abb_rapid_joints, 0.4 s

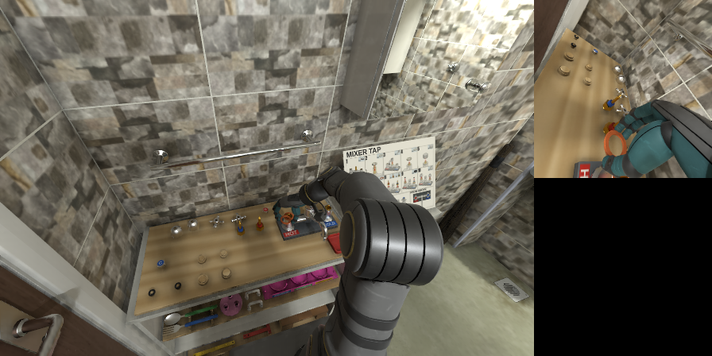R joints 32 10 9 114 46 57 -104, 440 -45 133, 3 4 -100, 58 81 5, 32, tips 13 17 104, 20 61 105, 6 62 105. Torso joints 424. Camera 22 136 668, 75 -21 -63, -27 -96 0
MoveAbsJ [32.3,9.6,8.6,113.8,46.3,57.3,-104.4], vmax, fine, tool0;
g_MoveTo 32.3;
Set_thumb [12.6,16.6,104.5];
Set_index [20.1,61.2,105.1];
Set_middle [5.5,61.8,105.1];
Set_torso [424.3];

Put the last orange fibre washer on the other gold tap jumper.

MoveAbsJ [38.3,19.1,2.1,95.5,43.1,64.6,-98.6], vmax, fine, tool0;
g_MoveTo 17.6;
Set_thumb [12.7,20.1,103.7];
Set_index [19.9,59.3,104.8];
Set_middle [5.5,59.6,105.4];
